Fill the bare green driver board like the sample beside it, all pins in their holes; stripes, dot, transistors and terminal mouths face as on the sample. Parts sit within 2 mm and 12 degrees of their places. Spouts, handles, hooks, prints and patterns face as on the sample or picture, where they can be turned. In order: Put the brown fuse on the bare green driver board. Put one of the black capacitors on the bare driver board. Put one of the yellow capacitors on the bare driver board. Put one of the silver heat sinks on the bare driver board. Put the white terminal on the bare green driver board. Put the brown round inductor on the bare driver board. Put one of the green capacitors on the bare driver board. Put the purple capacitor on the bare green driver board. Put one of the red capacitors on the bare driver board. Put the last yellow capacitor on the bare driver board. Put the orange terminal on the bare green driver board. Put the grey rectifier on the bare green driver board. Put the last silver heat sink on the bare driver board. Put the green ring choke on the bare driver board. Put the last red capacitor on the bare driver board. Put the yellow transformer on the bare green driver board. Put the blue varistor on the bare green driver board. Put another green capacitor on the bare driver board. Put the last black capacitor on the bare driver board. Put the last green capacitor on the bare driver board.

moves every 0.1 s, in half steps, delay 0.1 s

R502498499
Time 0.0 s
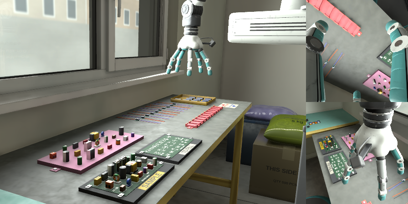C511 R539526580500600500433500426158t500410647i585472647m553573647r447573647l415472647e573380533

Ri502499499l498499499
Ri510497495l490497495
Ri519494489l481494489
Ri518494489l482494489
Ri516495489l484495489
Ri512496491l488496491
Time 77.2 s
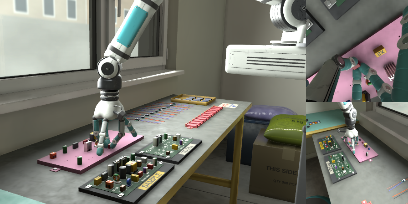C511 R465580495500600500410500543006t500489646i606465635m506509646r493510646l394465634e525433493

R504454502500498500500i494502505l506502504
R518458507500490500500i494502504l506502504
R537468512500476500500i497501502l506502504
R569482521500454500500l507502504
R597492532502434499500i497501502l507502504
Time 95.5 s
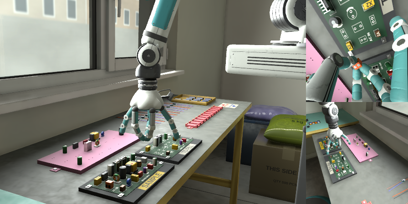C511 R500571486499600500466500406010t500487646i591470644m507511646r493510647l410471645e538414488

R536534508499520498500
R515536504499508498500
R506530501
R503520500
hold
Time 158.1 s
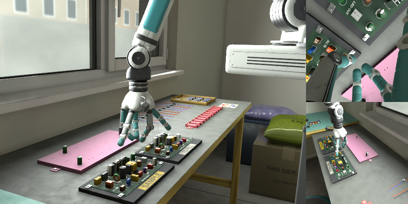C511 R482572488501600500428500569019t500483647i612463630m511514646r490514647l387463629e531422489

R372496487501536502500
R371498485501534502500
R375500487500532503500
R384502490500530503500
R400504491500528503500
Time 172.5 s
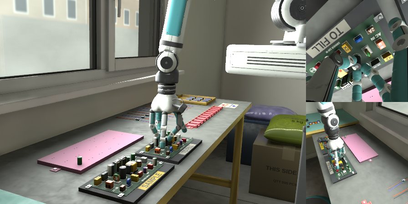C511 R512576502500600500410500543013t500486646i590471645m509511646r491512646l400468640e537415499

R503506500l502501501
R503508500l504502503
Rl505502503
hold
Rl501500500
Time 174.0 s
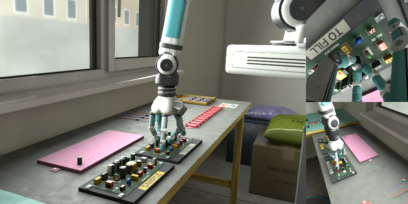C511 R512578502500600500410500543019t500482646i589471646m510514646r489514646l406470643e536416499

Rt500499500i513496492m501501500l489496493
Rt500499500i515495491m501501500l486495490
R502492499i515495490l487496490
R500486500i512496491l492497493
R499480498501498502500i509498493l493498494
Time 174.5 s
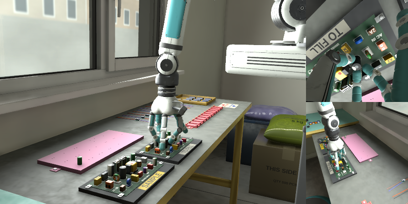C511 R512577502500600500410500543023t500480646i605466636m511516646r488516646l394465635e537415499

R492476493501496502500l494498494
R473478481500490500500i503499497l497499497
R449484466500482500500l498499498
R427492450500472500500l496499497
R411496439500466500500l497499497
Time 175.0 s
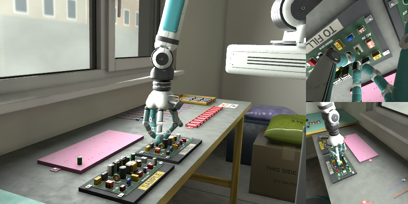C511 R504572497500600500406500534023t500480646i612464630m511516646r488516646l389464631e537414493

R404498437498466501500
R403498435498466501500
R405498434500464500500
R405498434500464500500
R404498437498464501500
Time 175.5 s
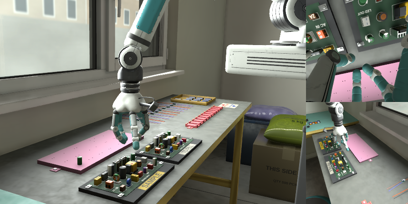C511 R478572479501600501400501502023t500480646i612463629m511516646r488516646l387463629e530424483

R404498437498466501500
R407500437498466501500
R415504441500468503500
R436508456500476503500
R457510470498484501500
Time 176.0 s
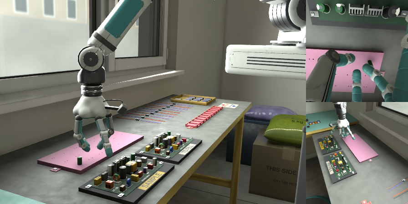C511 R453573463500600500404500471023t500480646i613463629m511516646r488516646l387463629e524439475

R479510486498492501500
R494506495
hold
R503498500
hold
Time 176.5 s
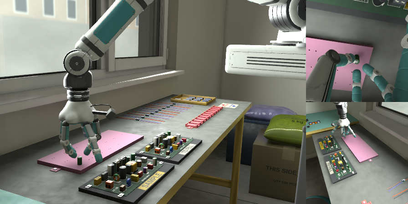C511 R449576460500600500406500467023t500480646i613463629m511516646r488516646l387463629e523443474

hold
R503506500
R503516500
R503520500
R503516500
hold
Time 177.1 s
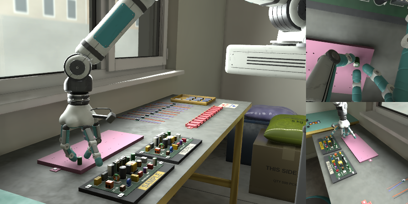C511 R449579460500600500406500467023t500480646i613463629m511516646r488516646l387463629e522446474

R503500500
R503498500
hold
Rt500501500m499499500r501499500
Rt500505500m497497500r503496500
hold
Rt500505500m497496500r503496500
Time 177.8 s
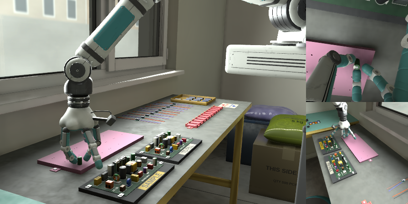C511 R449580460500600500406500467017t500484647i613463629m510514646r490513647l387463629e522446474

Rt500505500m498496500r503496500
Rt500505500m498496500r503496500
Rt500503500m497496500r502497500
Rt500502498m499498499r502498498
Rt500507495i497501503m496495496r505494495l503501503
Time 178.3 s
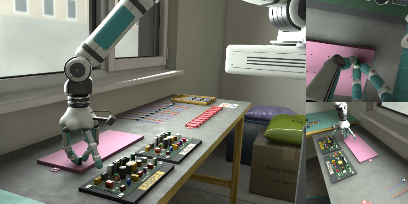C511 R449580460500600500406500467010t500487647i613463629m508510647r492510648l387463629e522446474

Rt500512492i494502505m494492493r507491493l506502505
R503496500t500514492i494502505m493491493r507490493l506502505
R503486500t500513493i494502505l506502505
R503474500i494502505l506502505
R503460500i494502504l506502505
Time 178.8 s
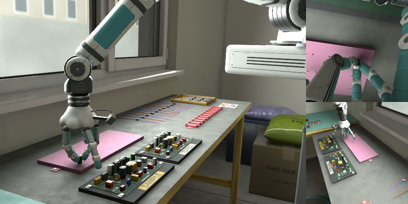C511 R449578460500600500406500467008t500489646i605466636m507510646r493510646l395466636e522444474

R504454502500502500500i494502504l506502504
R513458508500512500500i494502504l506502504
R527468519502526499500i493502504l506502504
R548480536500550500500i493502504l506502504
R570492552500572500500i493502504
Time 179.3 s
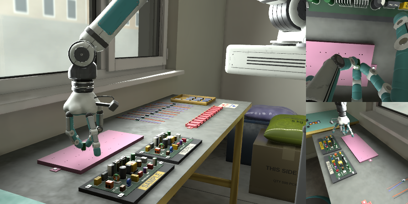C511 R454569464500600500401500486008t500489646i595469642m507510646r493510646l404469642e526434476

R586496563500588500500i494502503
R591498567500594500500
R592498568500596500500
R592498568502598499500
R593498570502598499500
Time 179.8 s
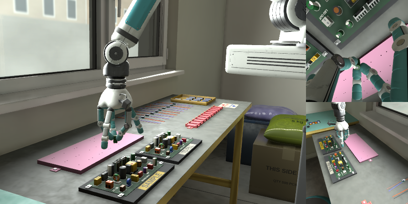C511 R477569482500600500425500566008t500489646i589471645m507510646r493510646l406470644e533420485

R593498570500598500500
R593498570500598500500
R592498568499598498500
R592498568500598500500
R592498568502598499500
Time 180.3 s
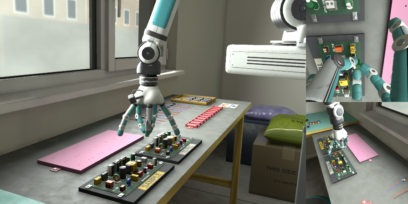C511 R501569501500600500505500600008t500489646i589471645m507510646r493510646l406470644e540412497

R592498568502598499500
R590498569500596500500
R592498568500596500500
R588500566502592499500
R574508554502578499500
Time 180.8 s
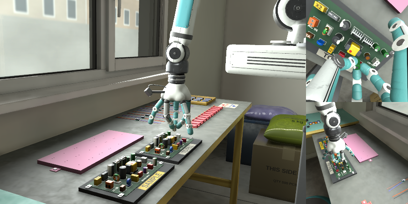C511 R525569519500600500581500559008t500489646i589471645m507510646r493510646l406470644e548407511

R557518542500560500500
R535530523500536500500
R516536511502514499500
R505534504
R503524500500500500500
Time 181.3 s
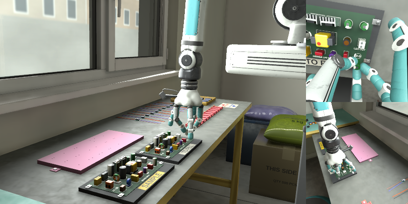C511 R533577525500600500595500532008t500489646i589471645m507510646r493510646l406470644e545413519

R503512500
hold
hold
hold
R503498500500502500500
R501500502500508500500
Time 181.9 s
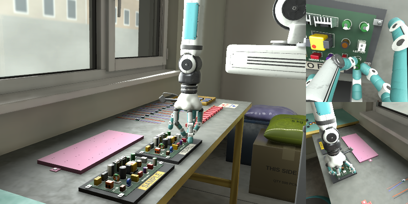C511 R533578525500600500595500531008t500489646i589471645m507510646r493510646l406470644e544415520

R502500503
R504502502500504500500
R503504500
R502506499
R502508499
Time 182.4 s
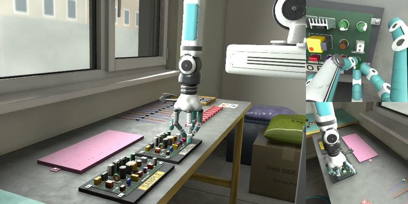C511 R533580525500600500596500528008t500489646i589471645m507510646r493510646l406470644e543416520

hold
hold
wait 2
Rt500512493m494492494r506490494
Rt500506497m497496498r503495498
Rt500499500m500499500r501500500
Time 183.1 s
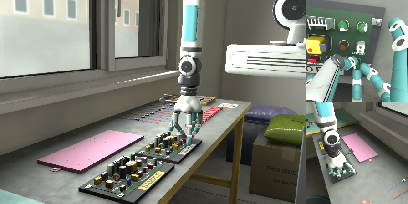C511 R533580525500600500596500528008t500489646i589471645m507510646r493510647l406470644e543416520

Rm500501500r500501500
Rm500501499r499501499
Rt500500499m500501499
Rt500499500m501501500r499501500
Rt500495500m503504500r497504500
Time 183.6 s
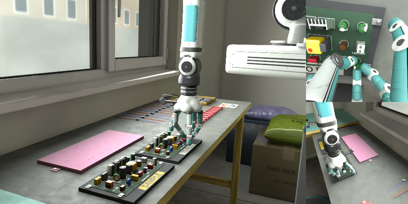C511 R533580525500600500596500528012t500487646i589471645m508512646r492512646l406470644e543416520

Rt500495500
Ri507498497m502502500r498502500l495498497
Ri515495491r499501500l490497493
R501494502i516495490l490497493
R501486502i513496491l490497493
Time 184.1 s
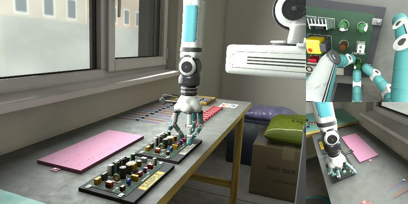C511 R533580525500600500596500528020t500482646i601467638m511515646r489515646l399467639e543416520

R503474500i510497492l489497491
R503464500i507498494l492497493
R504452502
R505444506i503499498l496499496
R512440519
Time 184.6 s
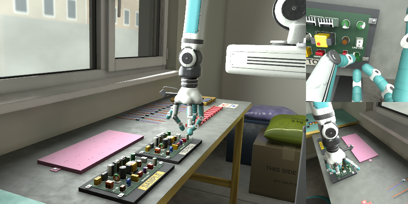C511 R533570526500600500596500528021t500482646i612464630m511515646r489515646l391464632e551407517

R521438537
R530438555l498499498
R536442568
R537450572500500500500
R536460571l496499496
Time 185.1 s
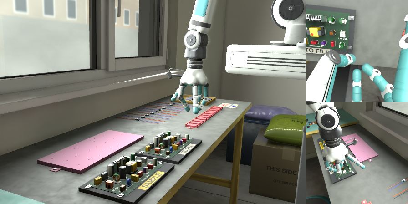C511 R540555540500600500596500528021t500482646i613463629m511515646r489515646l391464632e568396519

R529472558
R521486541
R513494523
R507498510
hold
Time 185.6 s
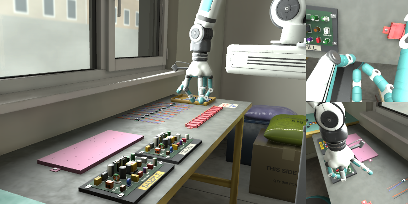C511 R545551550500600500596500528021t500482646i613463629m511515646r489515646l390465632e574395521

hold
hold
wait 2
R502500499
hold
hold
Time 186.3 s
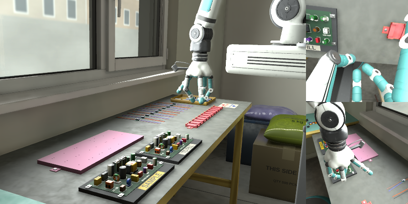C511 R545551550500600500596500528021t500482646i613463629m511515646r489515646l390465632e573395522

hold
hold
hold
hold
hold
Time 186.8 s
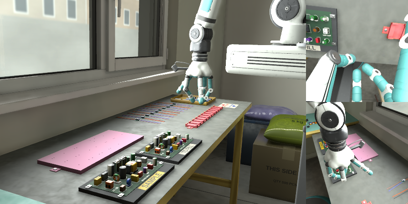C511 R545551550500600500596500528021t500482646i613463629m511515646r489515646l390465632e573395522

hold
hold
hold
hold
hold
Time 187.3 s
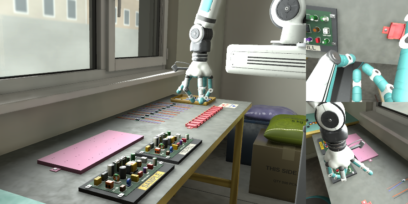C511 R545551550500600500596500528021t500482646i613463629m511515646r489515646l390465632e573395522

done
